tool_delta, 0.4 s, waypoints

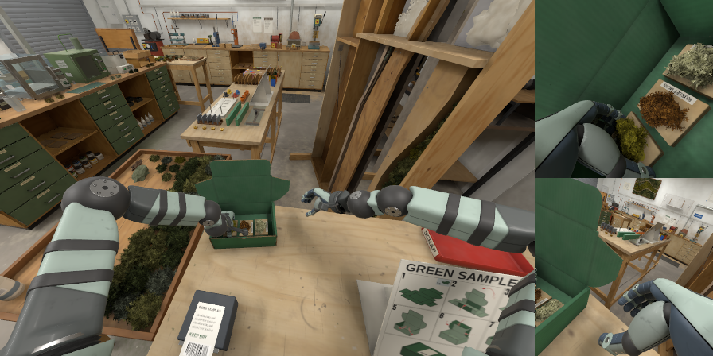R 135 496 383, -49 87 3, -6 -7 100, 44, tips 13 11 105, 17 68 105, 3 68 105, -10 68 102. L -150 649 396, -2 100 1, 5 1 -100, 68, tips 12 1 104, 18 -79 105, 4 -79 105, -10 -80 102. Base. Head 0 43. Camera 664, 0 68 73, 100 0 0

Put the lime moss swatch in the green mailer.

R500499500500500500501t500500500i500500500m500500500r500500500 L500500500500500500502t500501500i500499500m500499500r500499500 B500500500
